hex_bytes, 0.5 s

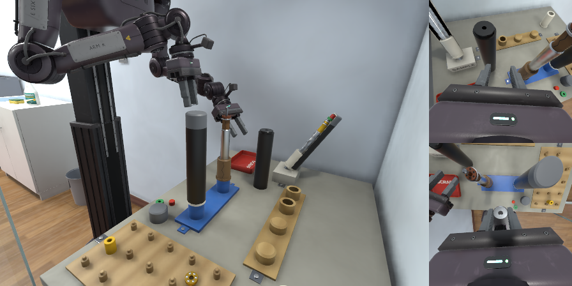R -67 103 637, 18 98 -8, -41 0 -91, 30. L 98 229 756, 46 64 -61, -80 0 -60, 43. Base. Camera 420, 1 34 94, 100 -3 0

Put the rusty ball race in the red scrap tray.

68C8BAD657FB7167E1FD8A4DB8B4C86C364592AA38800800800
